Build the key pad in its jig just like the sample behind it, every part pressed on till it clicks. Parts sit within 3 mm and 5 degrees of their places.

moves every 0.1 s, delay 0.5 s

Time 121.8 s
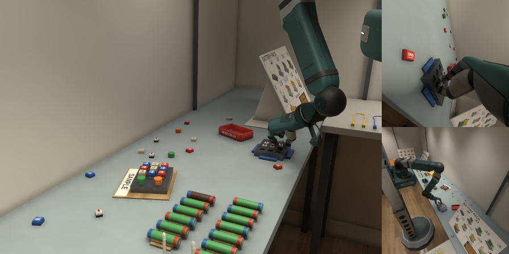C518 R568597504519582555409493541003t515534624i516559625m506543570e565475502

Rt500496500i500503500
Rt500496500i500504500
Rt500496500
Rt500498500m500500502
Ri499502500
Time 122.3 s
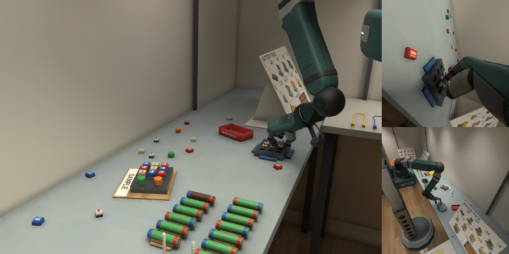C518 R568597504519581555409494541003t515533625i516560625m506543570e565475502

Ri499502500
Ri499503500
hold
R500499500
R499497500t500498500i499505501
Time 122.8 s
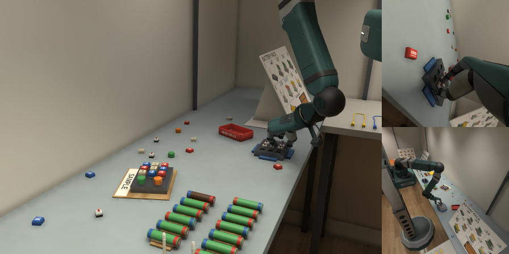C518 R568597504519581555409494541009t515529625i515563625m507543572e565475502

R499492501499502502500m500500501
R499489502497505504500t500499500i500504501
R499491504493510509500i500501500m500500501
R497494507489516513500i500499500m500500501
R497496508487518515500
R497498508488518515500
R497500508489517514500
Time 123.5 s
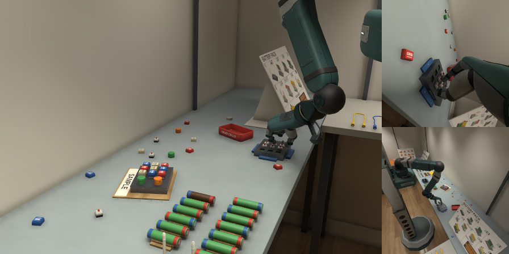C518 R568594504518583552410492544013t515527625i515568626m507543573e565472502

R497501507491515512500
R498501504495509507500
hold
hold
R500500500500500500500
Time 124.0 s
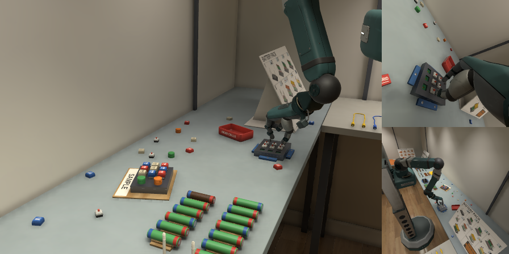C518 R566593507508595529432484572013t515527625i515567626m507543574e569465503

hold
R501502500
R501504500
R500505500
R500505500
R500506500
R500507500
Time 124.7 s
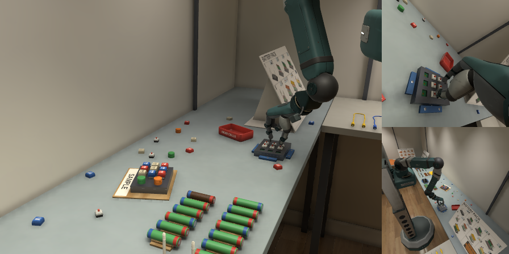C518 R565594508504597524439483578013t515527625i515567626m507543574e569464504

R500507501
R499505501t502498501
R499500502t502497501
R499494501
R499494500t501498501
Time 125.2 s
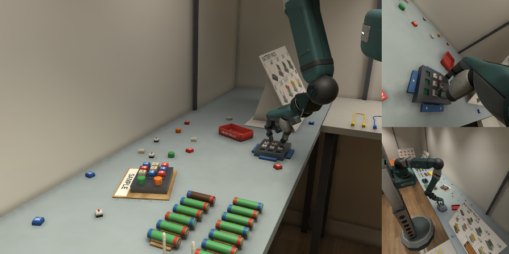C518 R566595508504597524439483578012t514529624i515567626m507543574e569466504

Rt500499500
Rt499500500
Rt499501500
R500499500t499498500i500502500
R498490500500499500500t500498500
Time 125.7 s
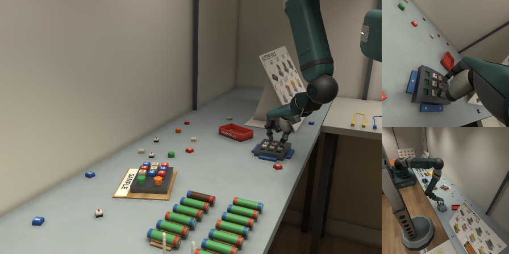C518 R565593508504597524439483578014t516527625i515567626m507543574e569464504

R493481499500498500500
R479479497500493499500
R464483496500488498500
R453489495500485497500
R447495493500483496500
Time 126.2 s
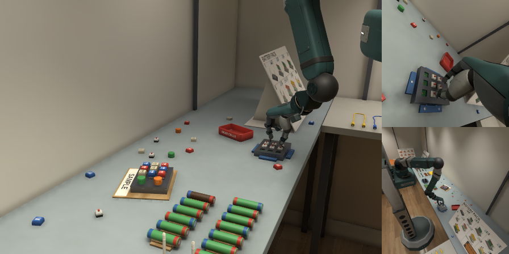C518 R565592508504597524439483577016t515525625i515568626m507543574e569462503

R445499492500483496500
R443500492501484497500
R442500492501484497500
R442499492501484496500
R441499492501485496500
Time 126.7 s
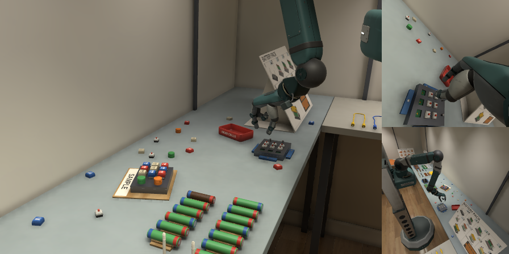C518 R549584506502597525425485564016t515525625i515569626m507543574e557450493

R441500491501486496500
R441500491502486496500
R441501491502487497500
R441504491502488497500
R442509491501489497500
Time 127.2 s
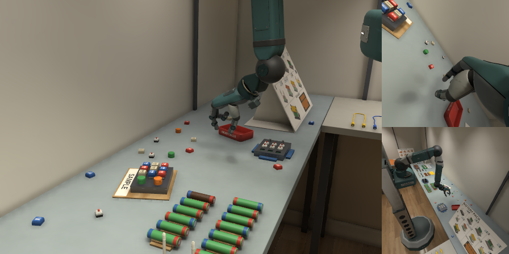C518 R518584503502596527408491539017t515525625i515569626m507543574e545447479

R449517492501491498500
R460523493501493499500
R475527495501495499500
R488528497
R496524498
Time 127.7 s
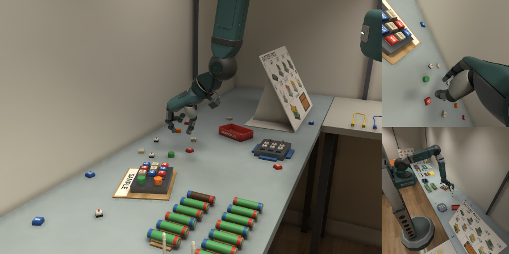C518 R487585500502595531401497515017t515525625i515569626m507543574e536452469

R499518499
R500509499
R500503500
hold
hold
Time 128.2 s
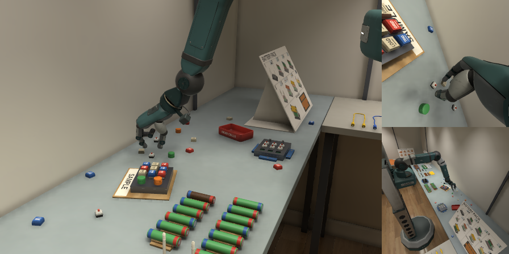C518 R472599498502595532400500506017t515525625i515569626m507543574e532468466

Rt500503499i500497499
Rt500507500i500493500
Rt500508500i501489500
Rt500502500i500498500
Rt500504499i500497499m500500498
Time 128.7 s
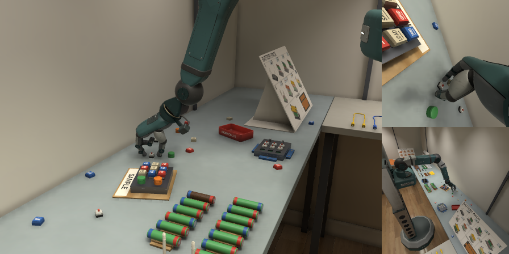C518 R471602498502595532400500506016t515525625i515569626m507543574e532471466

Rt500505500i500497500m499500500
Rt500504500
Rt500499500i500499500m500500501
R501500499t500501499i500498499m500500499
Rt501504499i501496499m500500498
R500501500m500500497
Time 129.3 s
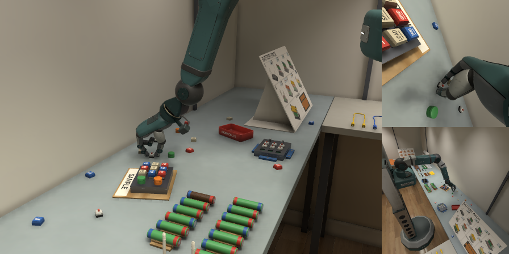C518 R471602498502595532400500506004t515533624i516560625m506543573e532471466

hold
R500492500t500504499
R502481500m500500499
R511470501
R524466503501502500500
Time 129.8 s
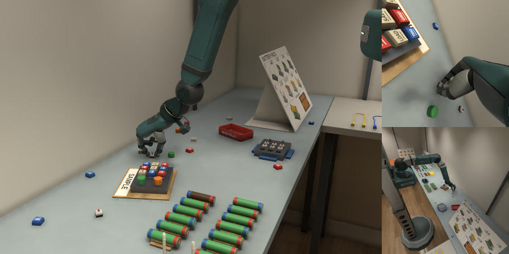C518 R472602497502595532400500506003t515533624i516559626m506544572e532471466

R541471504501504500500
R555480505501505499500
R561489506501506499500
R563496507501507499500
R564500507501508499500
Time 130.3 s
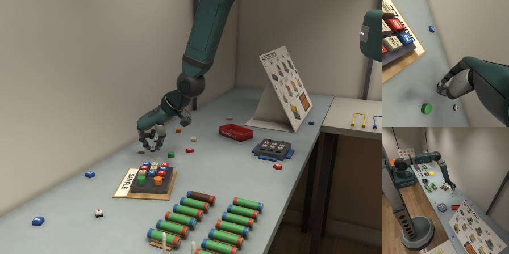C518 R475593498502594533400500506003t515534624i516559626m506544571e533458467

R563500507501509499500
R562501507501510499500
R561501507501510499500
R560501507501511499500
R557501507501511499500
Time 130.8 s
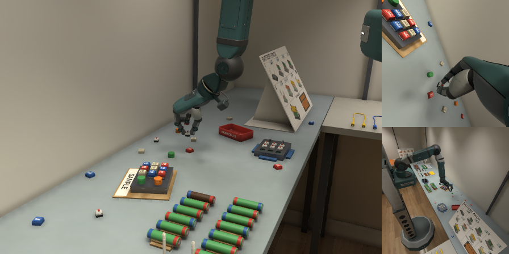C518 R505585500505594534401499517003t515534624i516559626m506544570e542447475

R551505506501511499500
R544510505500510499500
R531517504500507499500
R518522503501504499500t501503500
R509520502
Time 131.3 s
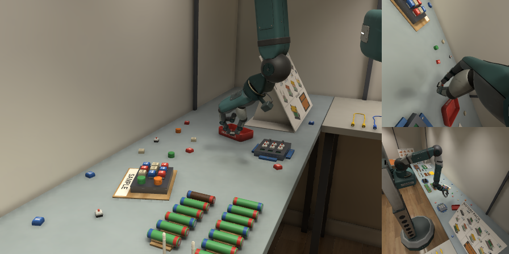C518 R540585502513593534407500537003t515534624i516559626m506544570e552448487

R503515501500501500500
R501508500
hold
hold
R499500501499498498500
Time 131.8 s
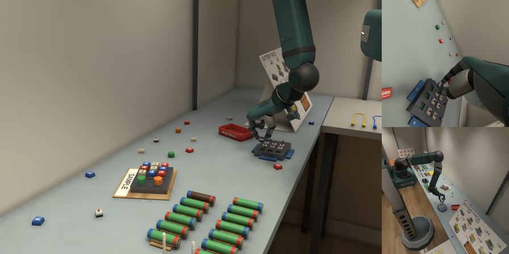C518 R554594504517593533412500547003t515533625i516559626m506544570e558459496

R498500502498497496500
R499501502499498497500
R500503501
R500504500
hold
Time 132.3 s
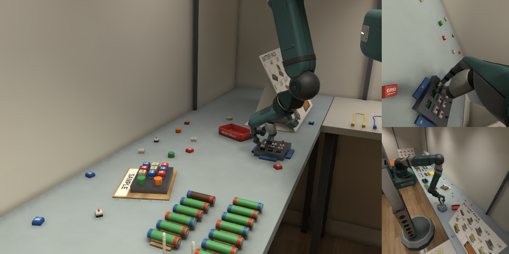C518 R555596504518593532411501546003t515533625i516559626m506544570e558460496

R500501500
R500501500i500498499
Rt500501500i500499500
Rt500499500i500501500
Rt500497500i500503500
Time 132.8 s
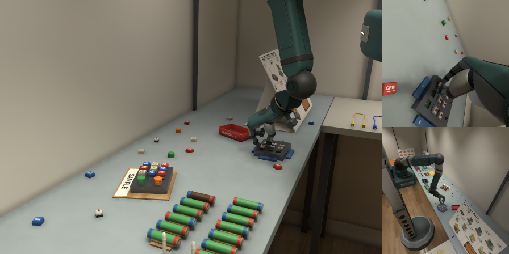C518 R554597504520593531411504545003t515533625i516559626m506544570e558460496

Rt500495500i499505500
Rt500493499i499509499m500500502
Rt500496499
Ri500504500m500500502
Ri500500501m500500502
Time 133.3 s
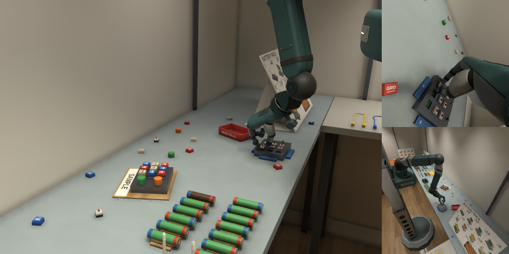C518 R554597504520593531411504545004t515532625i516559626m506544570e558461496

Rt500501500i500499500
R500498500
R500492500500502501500i500499500
R499486501499504504500
R497488504499511510500
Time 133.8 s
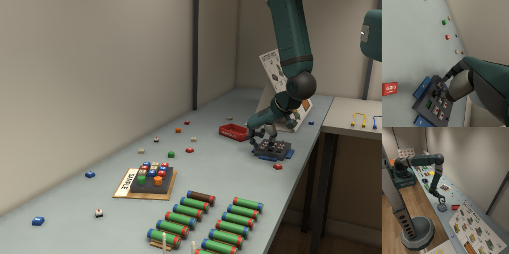C518 R554598504520593531411504545014t515527624i515567626m506544573e558461496

R496494507498517516500
R496499507498518517500
R497501507498515516500
R498501504499509510500
hold
hold
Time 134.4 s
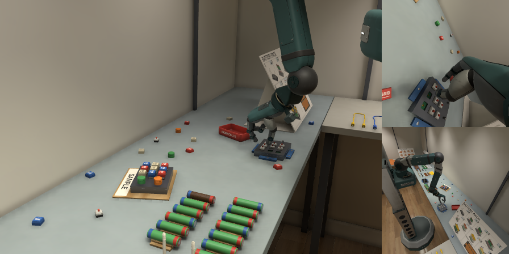C518 R553593506511596527419493558013t515527624i516567626m506544574e559458496

R500502500
R500505500
R500506500
R500505500
R500506500
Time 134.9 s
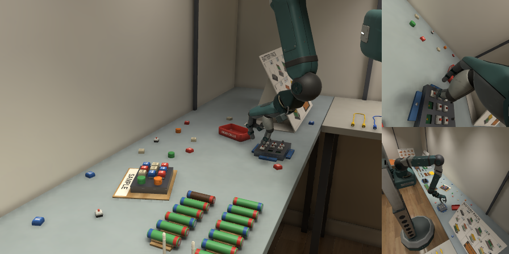C518 R552593507500597524430483569013t515527624i516567626m506544574e560462498

R499507501
R499507501t501498501
R499505502
R499500502
R499495501t502496502
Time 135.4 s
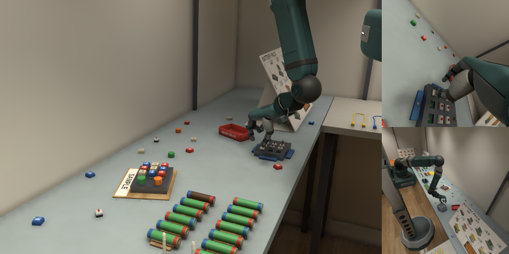C518 R552595507500597524430483569012t515528624i516567626m506544574e560464498

R499495500t501497501
Rt500499500
Rt499501500
Rt499502500
R500498501t500499500i500502500
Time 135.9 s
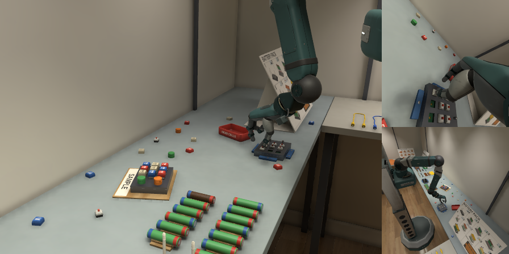C518 R552595507501597524430483569013t515527624i516567626m506544574e560463498

R498489501500499500500
R493481502500498499500
R479480506501494498500
R464484510501490497500
R452491513502488496500
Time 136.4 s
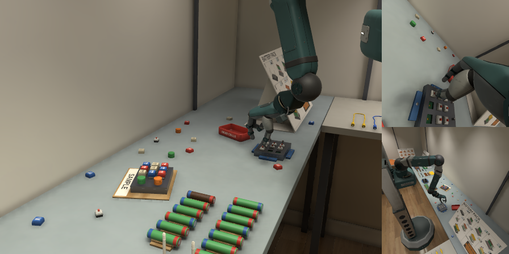C518 R551593507500597525430483569014t515527625i516567626m506544574e560462498

R446496514502486495500
R444499514503486495500
R444499514503487495500
R444500514503487495500
R443500514504487495500
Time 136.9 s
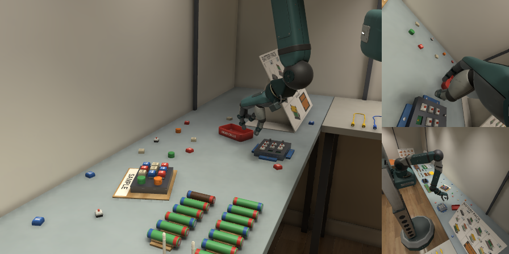C518 R540585511501597526422484561016t515525625i516568626m506544574e556450491

R443500514504487495500
R443501514504488495500
R443504514504489495500
R445508513503490496500
R452515511503492497500
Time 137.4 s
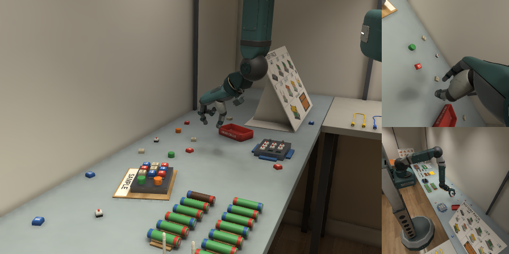C518 R511585520504595532408491539016t515525625i516568626m506544574e547450484

R462522509503493498500
R476527505502495498500
R488529501
R496525500
R499517500
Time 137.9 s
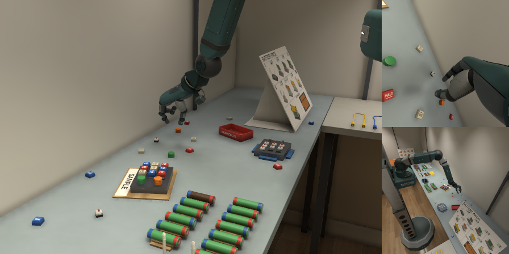C518 R481587528505592539402498518016t515525625i516569626m506544574e541463479

R500509499
R501503499
hold
hold
Rt500503499i500498499
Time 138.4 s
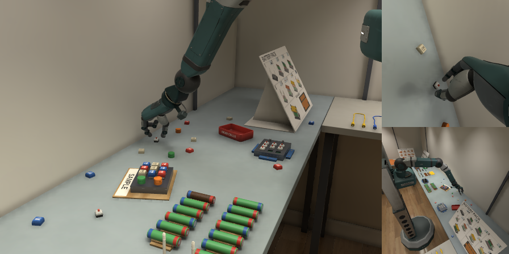C518 R472601531506591541401500513016t515525625i516569626m506544574e539480478

Rt500508500i500493500
Rt499506500i500490500
Rt500505500i500495500
Rt500506500i500495500
Rt500504499i500497499m500500499
Rm500500498
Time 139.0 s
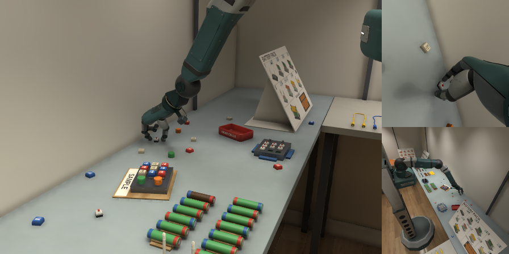C518 R472602530505591541401500513012t516528625i516566625m506544574e539481478

Rt500504499i501495499
R500502500m500500498
R500501500i500496499m500500498
R500491500
R503479499
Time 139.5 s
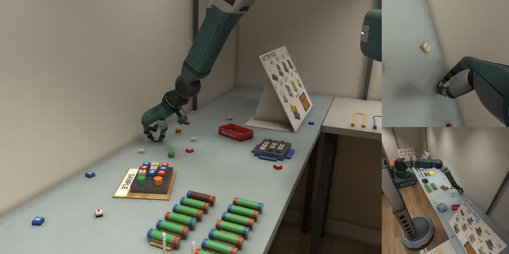C518 R472602530505591541401500513003t515533625i516559625m506544573e539481478

R514468496501501501500
R528464491
R544470486501503501500
R557481482500504502500
R564491480500505502500
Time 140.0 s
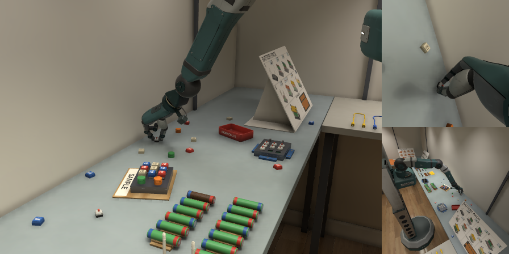C518 R472599530505591542401500513003t515533625i516558625m506544571e539476479

R566496480501506502500
R566499480501506502500
R566501480501507502500
R566502481501508502500
R566502481501508502500
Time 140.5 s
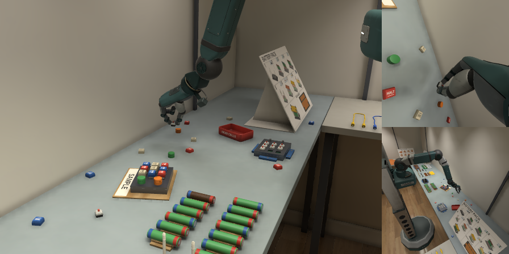C518 R497585522504590543402496519003t515533625i516558625m506544571e544453480

R565501481501509502500
R563502481501509501500
R556506484501509501500
R548511486501509501500t502504499
R535518490501507501500
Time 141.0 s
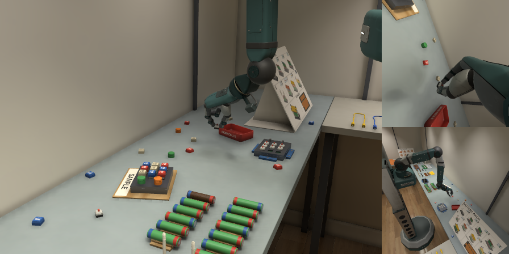C518 R527584512506590544405491530003t515533625i516558625m506544571e551450487

R522523494501504500500
R511522498
R504517500500501500500
R501509500
R500503500
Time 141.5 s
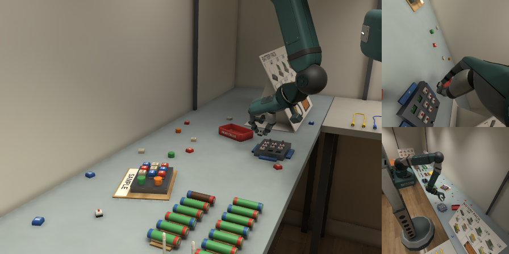C518 R556588502510589544411488544003t515533625i516558625m506544571e559463497

hold
hold
R499500501500496495500
R498501501500492491500
R498502500500494493500
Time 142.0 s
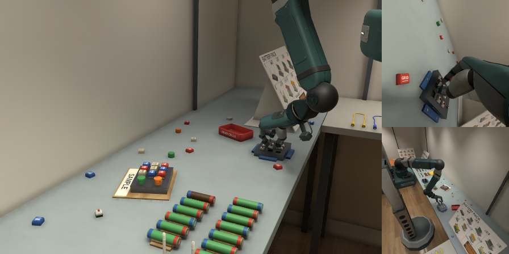C518 R560596501511589545413487547003t516534625i516558625m506544571e560471498

hold
hold
R500500500t499503499i500498499
Rt500501500i500499500
Rt500499500i500501500
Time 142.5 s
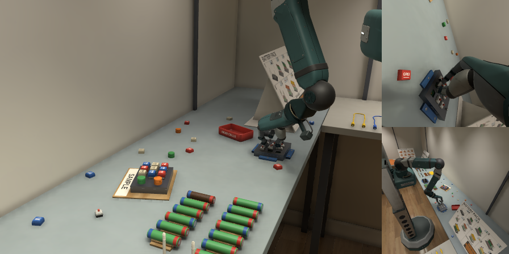C518 R560597501516587546409495540003t516534625i516558625m506544571e559469498

Rt501497500i500503500
Rt500495500i499505500
Ri500506500m500500502
Ri499504500
R500500501t499500499i499504500m500500502
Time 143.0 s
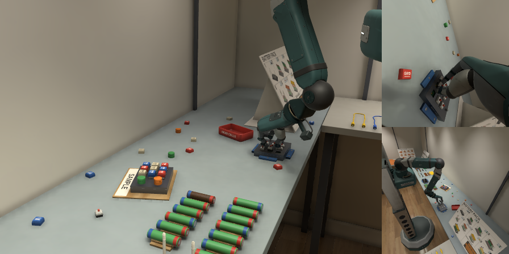C518 R560597501516588546408495540004t516533625i516559626m506544571e559469498

Rm500500502
Ri499504501
hold
R500499500i499505501
R500497501t500498500i499507500
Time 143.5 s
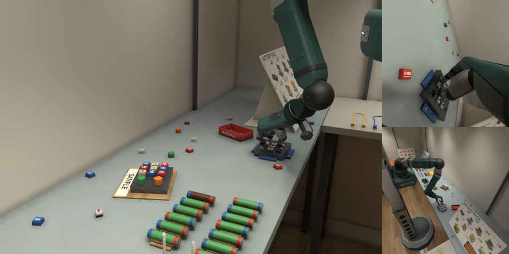C518 R560597501516588546409496540010t516528625i515563625m506544573e559469498

R499493502498503502500i500507500
R498489503496507506500t500499500
R497490505493514511500i500500501
R496495508489519515500i500497500
R496499509489520516500
R496501508491518514500
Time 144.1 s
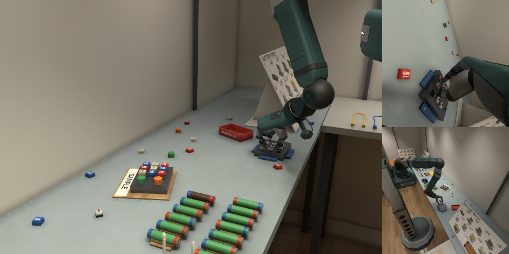C518 R560595502515588545409495542014t515527624i515568625m506544574e559467498

R498501505494511509500i500499500
hold
R500500500
hold
hold
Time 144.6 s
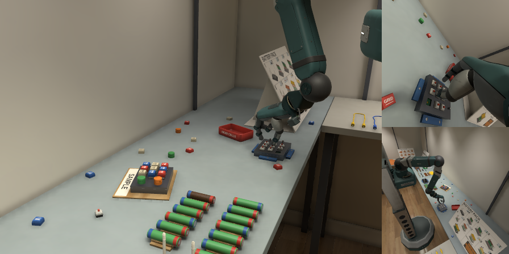C518 R557593505503597526429484569013t515527624i515567625m506544574e562463499

R500502500
R500505500
R500506500
R500505500
R500506500
R500507500t501499501
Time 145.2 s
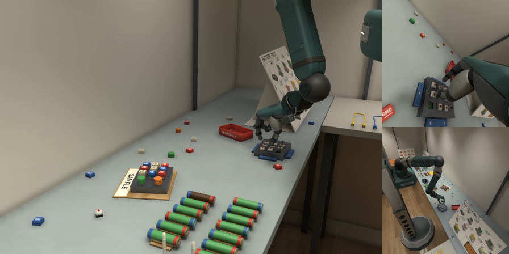C518 R557594505501597524432483572013t515527624i515567625m506544574e562464499

hold
Rt502498501
R499500502t502496502
R499494502
R499494501
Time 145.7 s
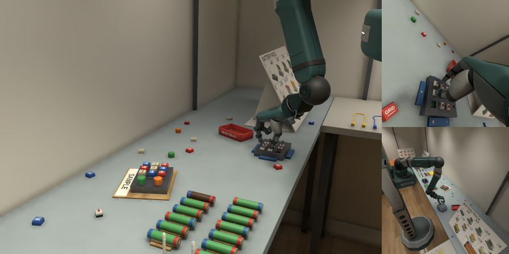C518 R557595504501597524432483572011t514529623i515567625m506544574e562465500

hold
Rt500501499
hold
R500498500t499499499i500502500
R498489498500499500500
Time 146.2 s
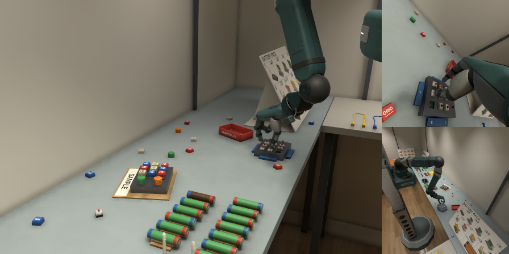C518 R557594505501597524432483572015t516526625i515567625m506544574e562463500

R494480495500497499500
R484478486500493499500
R472480477500488499500
R463487469500484499500
R458494465499483499500
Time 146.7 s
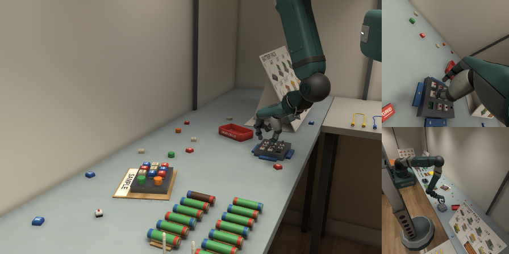C518 R557591505501597524432483571015t515526624i515568625m506544574e562461499

R456499464499482499500
R456500463499482498500
R456500462499482498500
R455500461499483498500
R454500461499483498500
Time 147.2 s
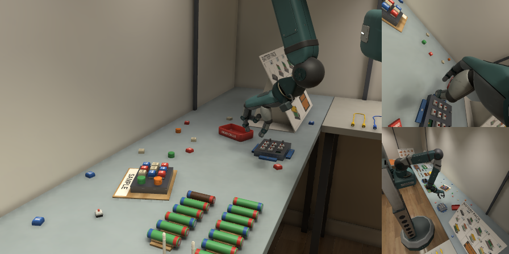C518 R539583490497597523415485551016t515525624i515569625m506544574e550451486

R454499461499484498500
R454499461500485498500
R454500460500485498500
R453500459500486498500
R452499458500487498500
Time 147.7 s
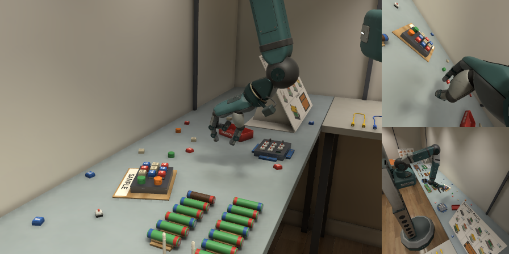C518 R518583473495597522404489525016t515525624i515569625m506544574e536447465

R452499458500487498500
R452500458500488498500
R452501458500489498500
R452501457500489498500
R452504457500490498500
